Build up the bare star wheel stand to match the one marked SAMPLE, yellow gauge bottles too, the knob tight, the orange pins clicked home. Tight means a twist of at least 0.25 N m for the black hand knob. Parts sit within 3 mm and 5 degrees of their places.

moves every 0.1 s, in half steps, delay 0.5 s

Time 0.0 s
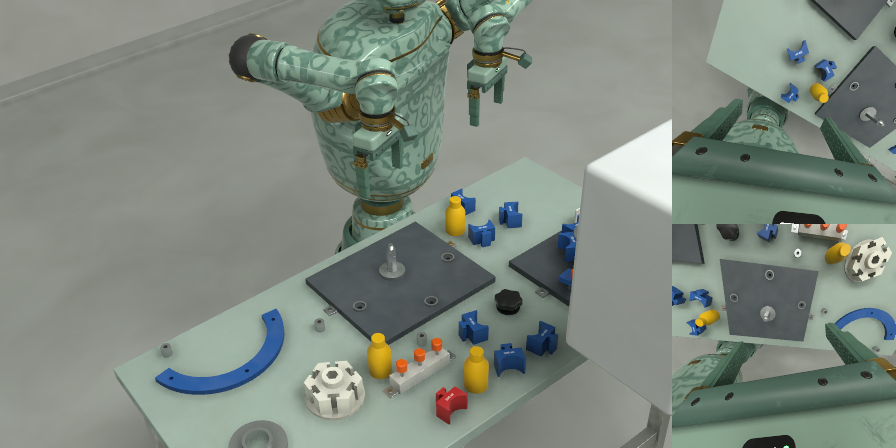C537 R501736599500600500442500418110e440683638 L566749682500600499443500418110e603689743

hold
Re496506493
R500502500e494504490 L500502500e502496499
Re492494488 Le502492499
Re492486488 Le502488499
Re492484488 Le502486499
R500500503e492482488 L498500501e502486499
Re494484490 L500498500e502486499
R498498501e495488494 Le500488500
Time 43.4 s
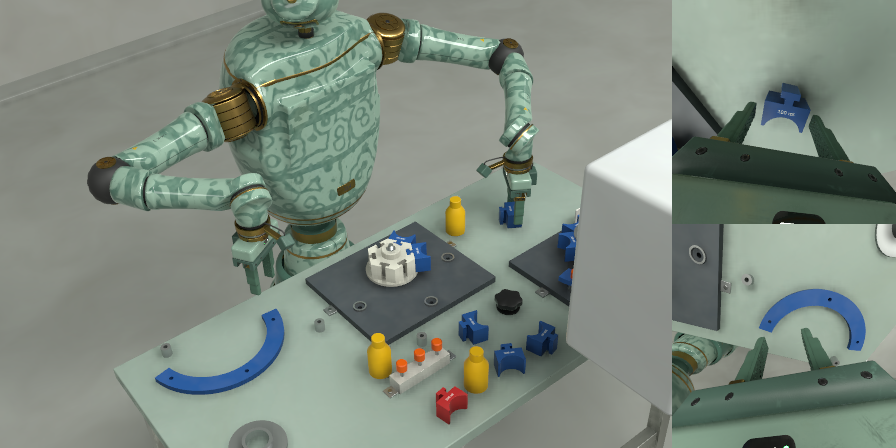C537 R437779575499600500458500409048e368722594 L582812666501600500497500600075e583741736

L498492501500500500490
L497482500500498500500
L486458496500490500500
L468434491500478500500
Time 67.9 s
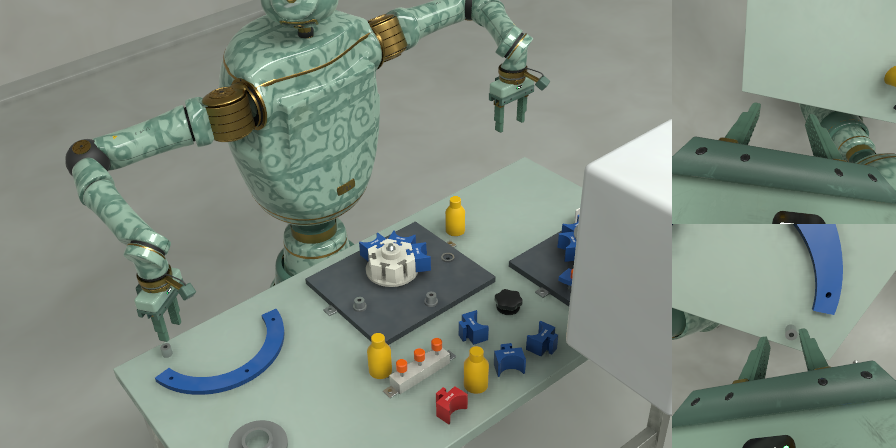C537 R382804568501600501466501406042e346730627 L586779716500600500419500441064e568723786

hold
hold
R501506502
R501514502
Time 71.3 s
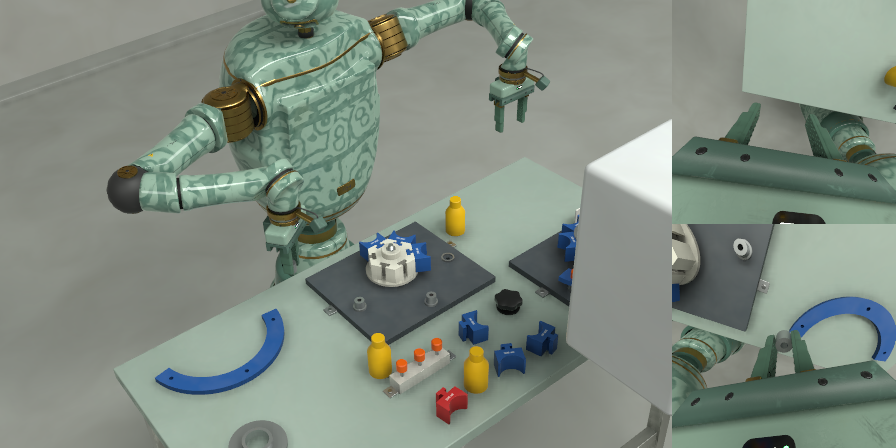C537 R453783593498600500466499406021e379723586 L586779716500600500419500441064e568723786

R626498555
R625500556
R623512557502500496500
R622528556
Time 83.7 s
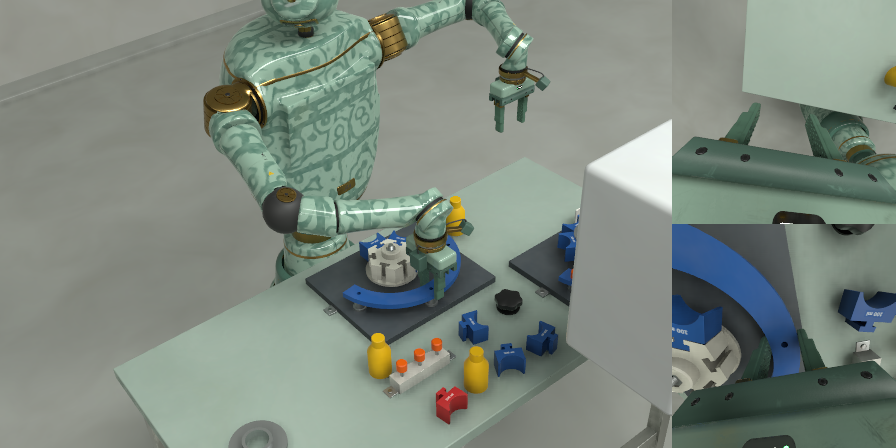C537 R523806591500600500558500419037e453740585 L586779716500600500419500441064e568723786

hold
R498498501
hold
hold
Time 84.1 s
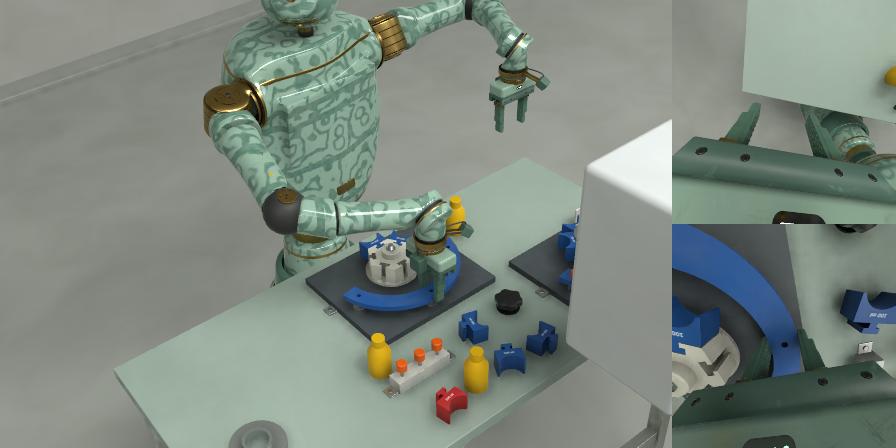C537 R523807591500600500558500419037e453741585 L586779716500600500419500441064e568723786

R498498501500500500510
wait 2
R500496500
R500490500
R494470500
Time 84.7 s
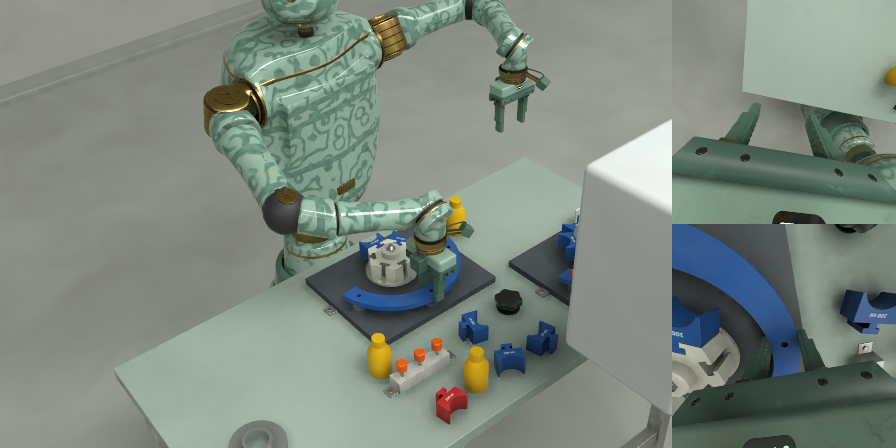C537 R523807591500600500558500419045e453741585 L586779716500600500419500441064e568723786

R489444499
R469422492
R440410488
R409412480
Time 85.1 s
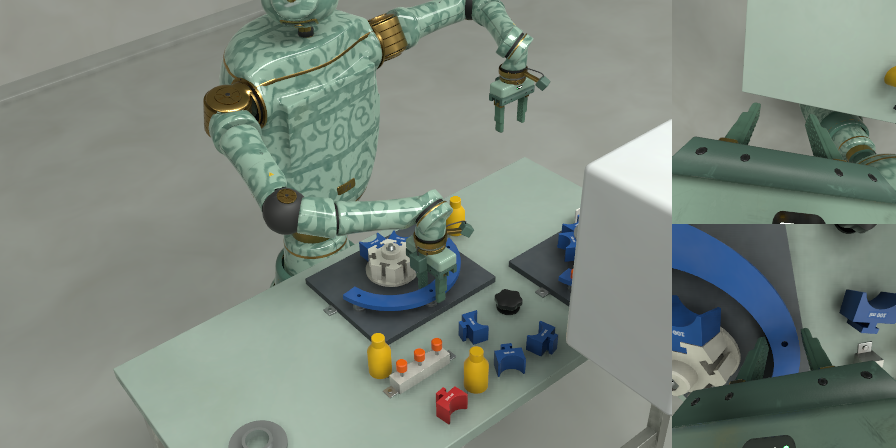C537 R524806591500600500558500419047e453740585 L586779716500600500419500441064e568723786

R388422478
R378442475
R376468475
R376486475
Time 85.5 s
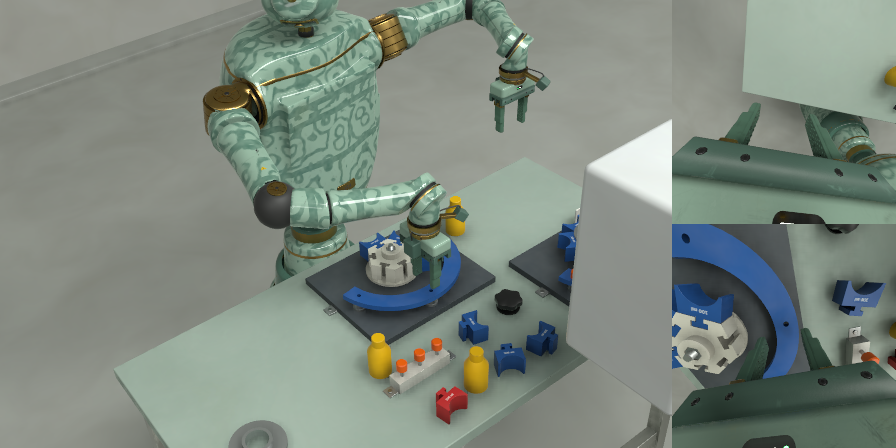C537 R519794590500600500558500419047e450735582 L586779716500600500419499441064e568723786

R375496478500498503500
R374500476
R374502476
R376500475
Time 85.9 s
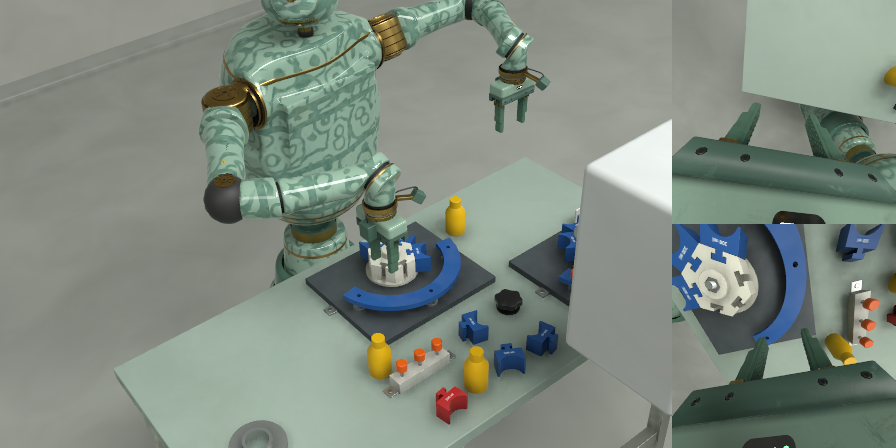C537 R493779585501600500558499419047e421724575 L586779716500600500419499441064e568723786

R376500475
R381500478
R394500481
R422500486
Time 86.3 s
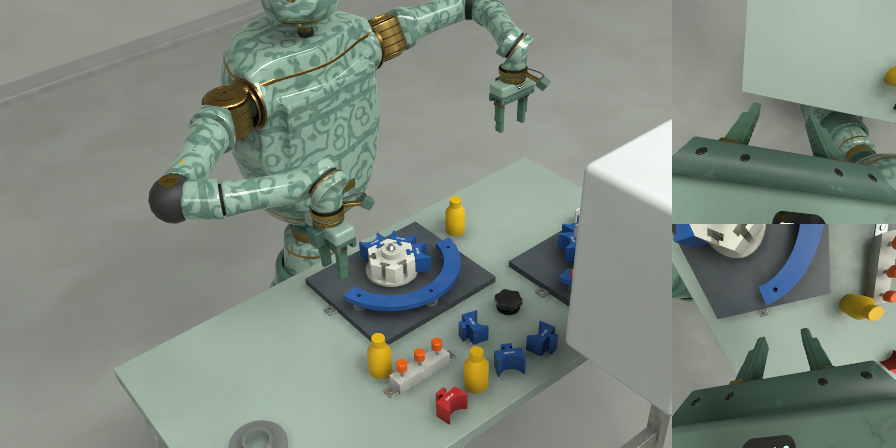C537 R467779580501600499559499419047e395724579 L586779716500600500419499441064e568723786

R452500491
R479500497
hold
R497500500
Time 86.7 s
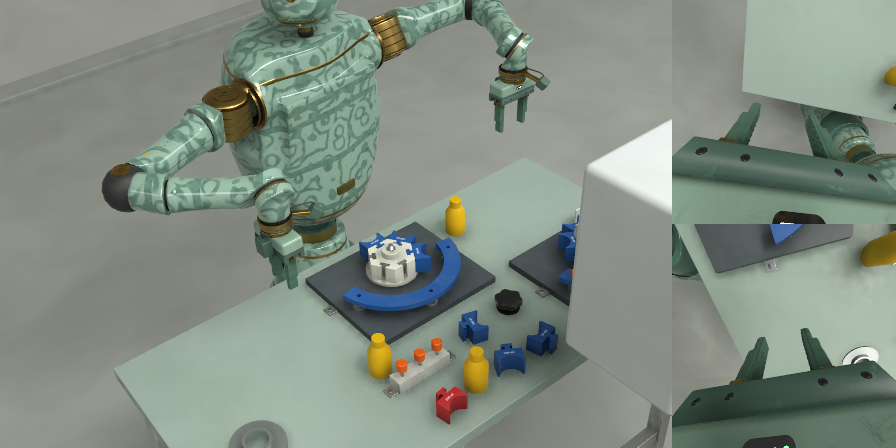C537 R443779576501600500559499419047e372722591 L585779716500600500419499441064e568723786

hold
hold
R500500500
B500500499
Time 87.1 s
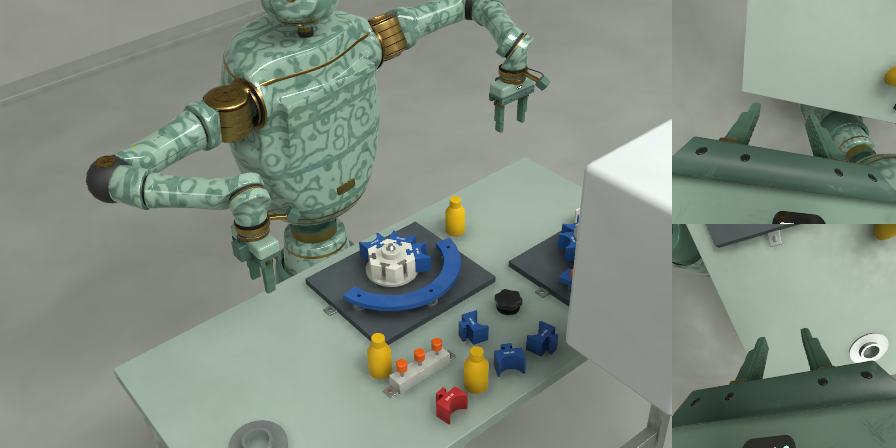C537 R436779575500600500559500419047e367722595 L586779716500600500419500441064e568723786

B501500494
B502500484
B503501472
B504501461
B505501451
B507501442
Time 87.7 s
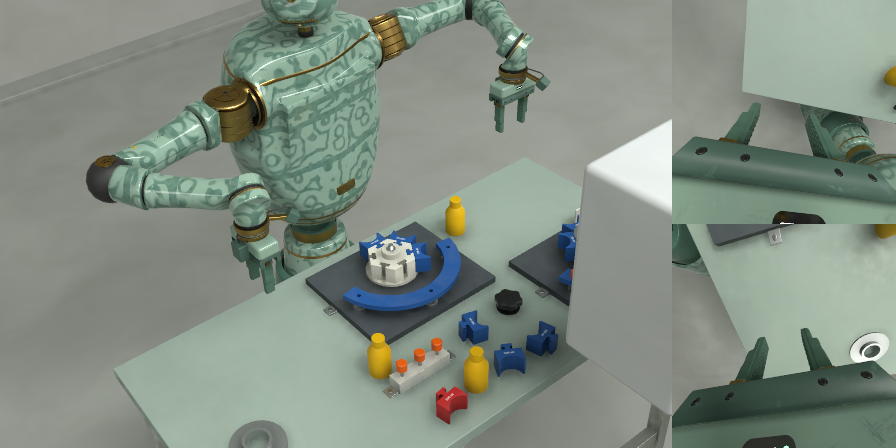C537 R436779575500600500558500419047e367722595 L586779715500600500419500442064e568723785

B508502434
B508502428
B508502423
B509501421
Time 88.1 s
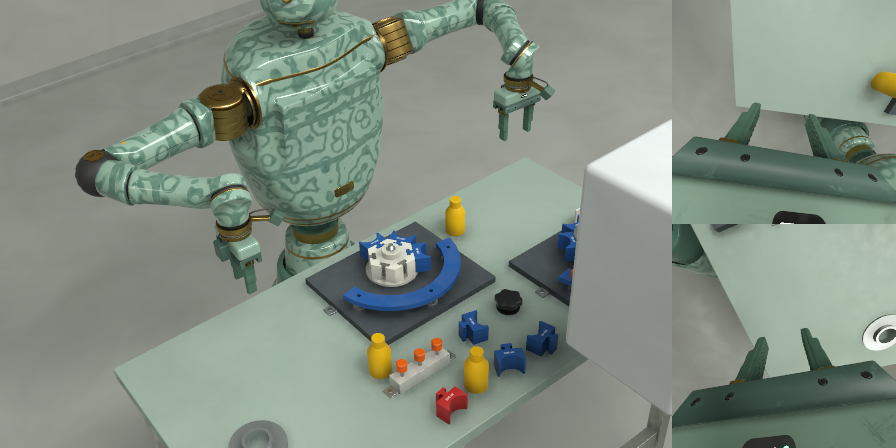C537 R423779577500600500549500413047e357722604 L587779700500600500413499451064e578723771

B509501419
B509502419
B509502422
B509501425
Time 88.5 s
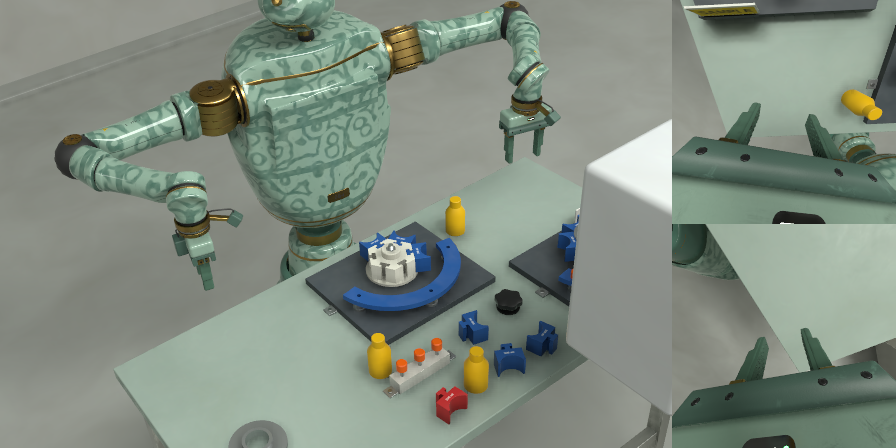C537 R400779584500600500530500405047e341722624 L586779670500600500405500470064e592723742

B508501431
B507501437
B506501446
B505501456
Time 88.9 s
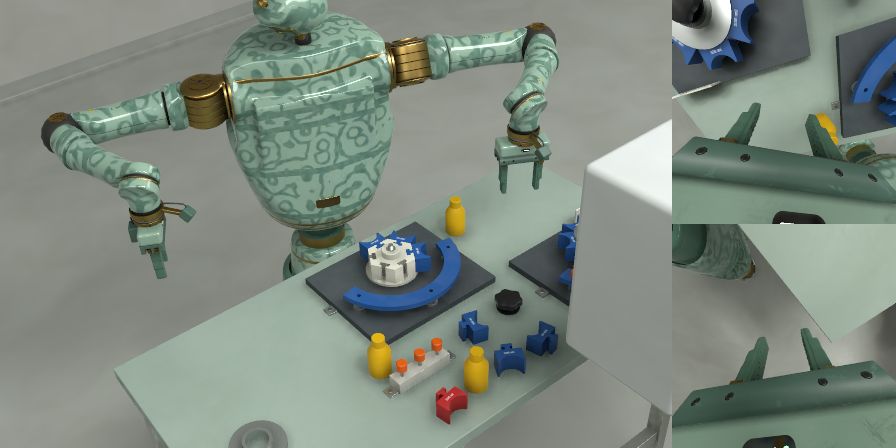C537 R376779597500600500507500400047e328722651 L577779637500600500400500493064e599723706

B504501466
B502501477
B501501488
hold
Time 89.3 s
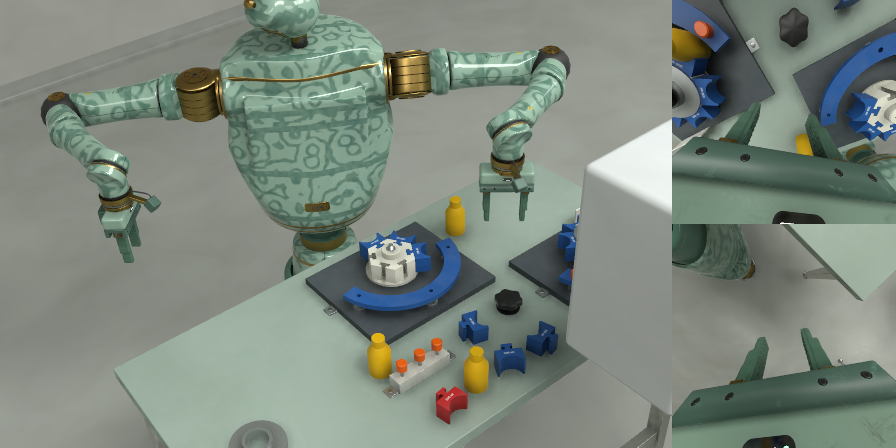C537 R359779612500600500488500401047e322722673 L564779613500600500401500512064e599723677

hold
hold
hold
L498490494500506500511
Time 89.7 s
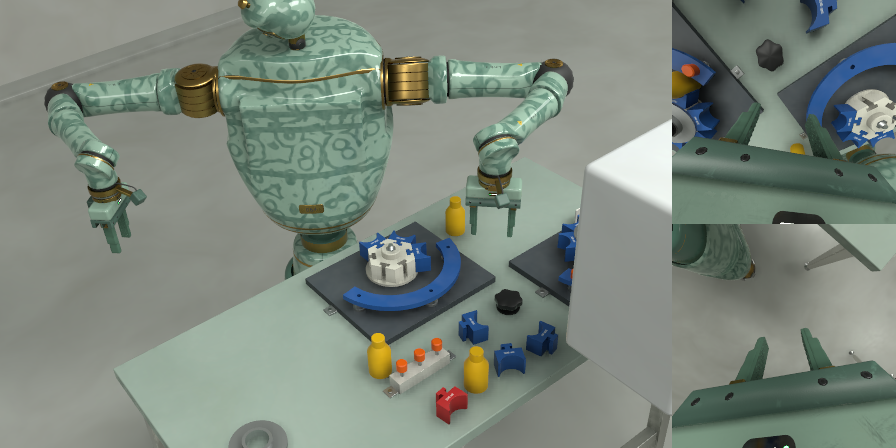C537 R354779618500600500481500402047e321722682 L558779605500600500402500519064e598723665

L493482482500516500500
L485484458500536500500
L475494434499556498500
L468518417499570498500
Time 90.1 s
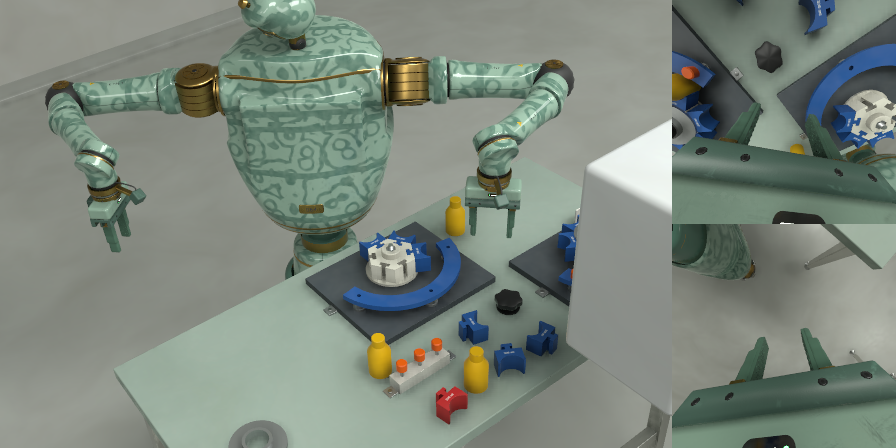C537 R354779618500600500481500402047e321722682 L558779605500600500402500519064e598723665

L466542408498576501500
L466570405498578501500
L466588408497578500500
L472594424497564500500e453520421
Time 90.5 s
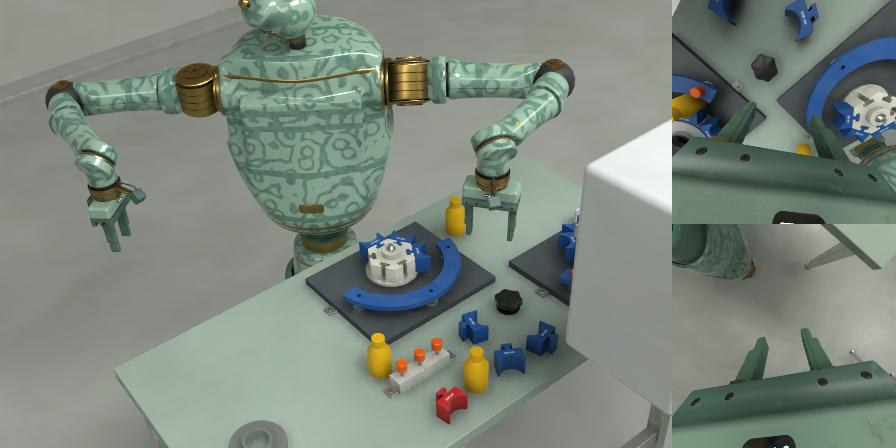C537 R354779618500600500481500402047e321722682 L555776596500600500410500543075e596718656

L479584445496546501500
L490558469496526501500
L497532490
L500512497497502500500
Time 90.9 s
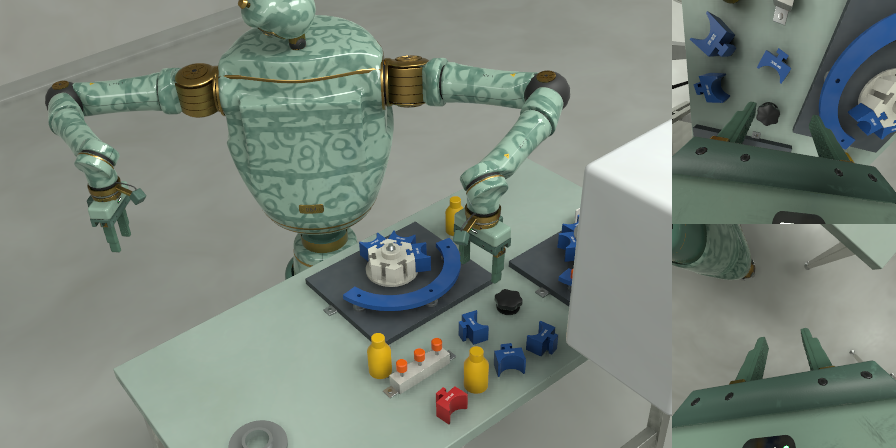C537 R354779618500600500481500402047e321722682 L548790577500600501446499584075e587717634

L500506500
hold
hold
hold
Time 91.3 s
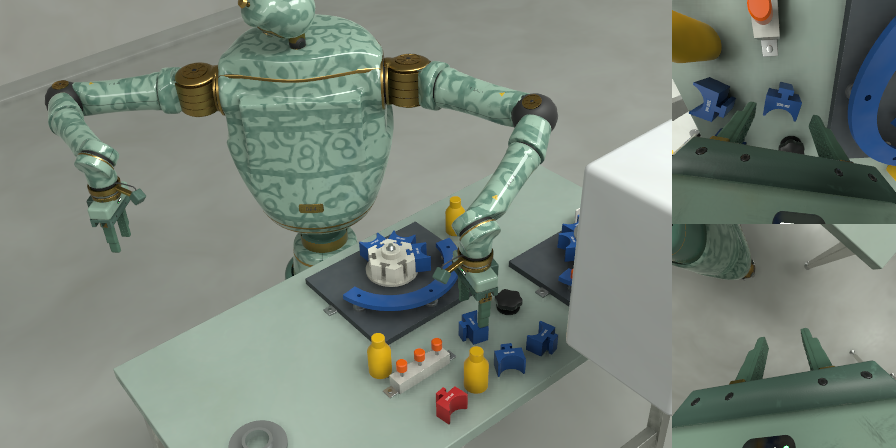C537 R354779618500600500481500402047e321721682 L545803569500600501467499594075e581721626

L504506502
L507516502
L510528502499500498500
L510536502
L504534502
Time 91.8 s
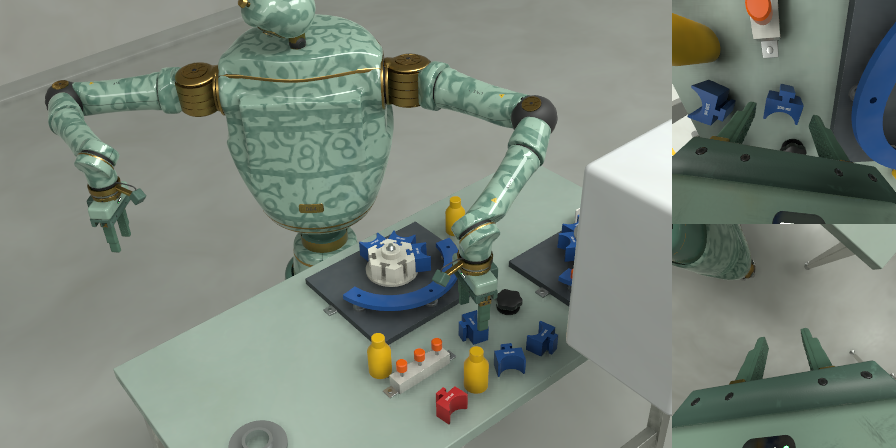C537 R354779618500600500481500402047e321721682 L545804569500600500467500594075e581722626

L501522502
L500510500
L500504500498500501460
L500502500498500501460
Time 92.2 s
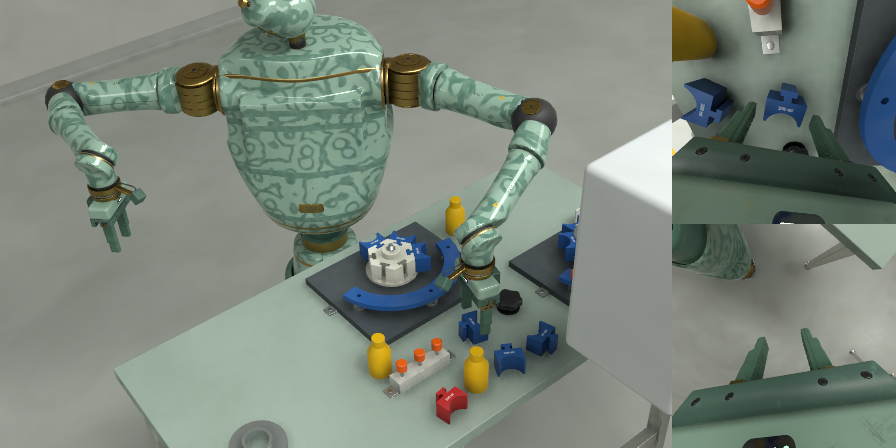C537 R354779618500600500481500402047e321721682 L547809570501600500467501594075e581724626

L501500502500500500460
L501500502500500500490
L501500502500500500490
L498494501499500498490
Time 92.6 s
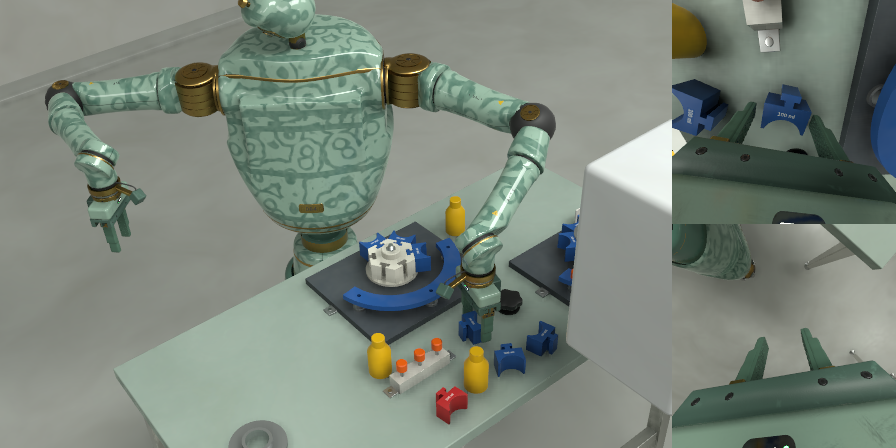C537 R354779618500600500481500402047e321721682 L547813569501600499467501594060e580726625

L498484501
L495460507500506500500
L489436515501514502500
L472418532500534500500
L454412550502552499500
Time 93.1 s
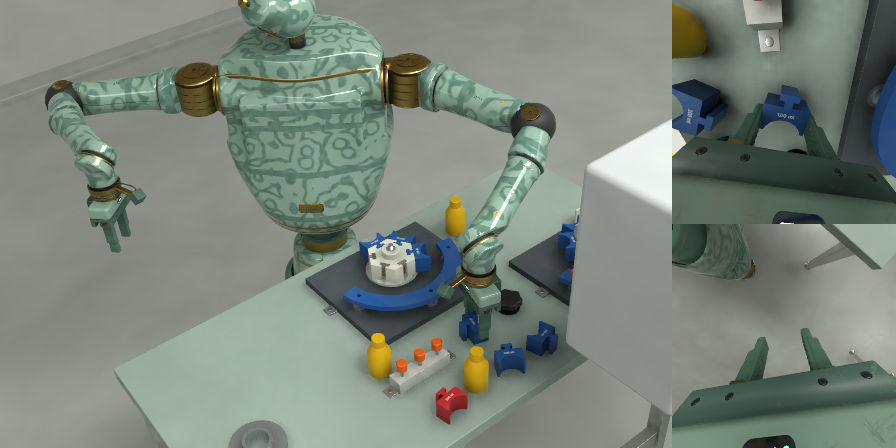C537 R354779618500600500481500402047e321721682 L547812570501600499467501594054e580726626

L441424567502568499500e513468518
L436444573502578499500
L432468577503582500500
L431484576503580500500
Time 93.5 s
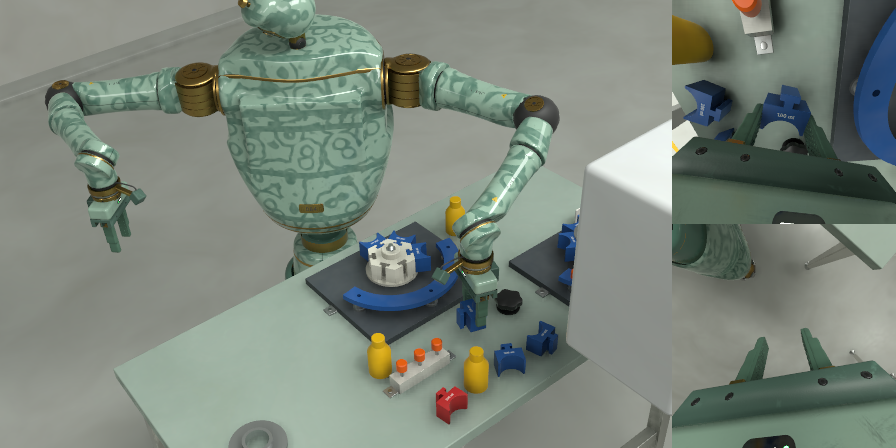C537 R354779618500600500481500402047e321721682 L544801573500600498479502598054e583721629

L433496576503580500500
L437500570503576500500
L449508557503560500500
L466516540500540500500
